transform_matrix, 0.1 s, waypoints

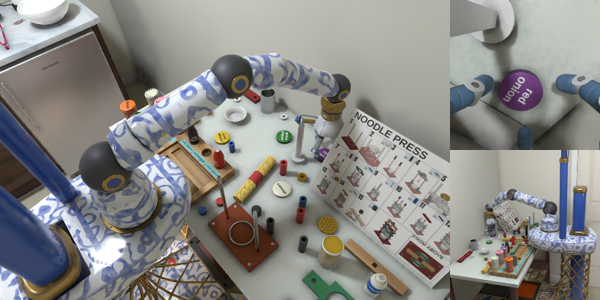R 658 -155 41, 1 -1 -100, 99 11 0, 73, tips 0 -44 146, 39 22 146, -39 22 146. Base. Camera 41 -524 878, 34 54 -77, 77 -63 -10
matrix: -0.114 0.993 0.005 0.658 0.993 0.114 -0.014 -0.155 -0.015 0.004 -1.000 0.041; gripper: 0.073; thumb: 0.000 -0.044 0.146; index: 0.039 0.022 0.146; middle: -0.039 0.022 0.146
base: 0.000 0.000 0.000

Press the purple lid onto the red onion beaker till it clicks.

matrix: -0.107 0.994 0.005 0.660 0.994 0.107 -0.014 -0.156 -0.014 0.004 -1.000 0.019; gripper: 0.072; thumb: 0.000 -0.043 0.146; index: 0.038 0.022 0.146; middle: -0.038 0.022 0.146
